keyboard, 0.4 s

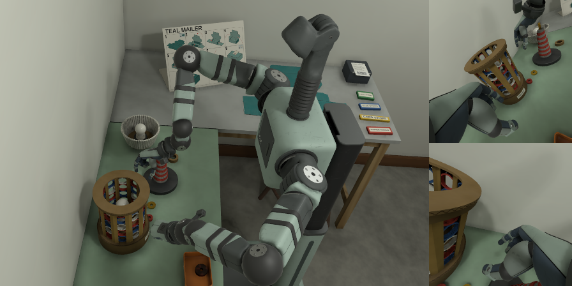R -122 1209 1033, -19 93 -33, -88 0 48, 30, tips 13 10 105, 12 69 105, 5 37 62, -8 34 55. L -21 1188 768, 13 96 23, 90 -2 -43, 27, tips 13 -12 104, 13 -66 106, 5 -36 62, -8 -34 55. Base. Camera 1368, 8 70 71, 99 -11 0

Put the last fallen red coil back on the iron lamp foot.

R> d37 f58 s44 k2 e12 j2
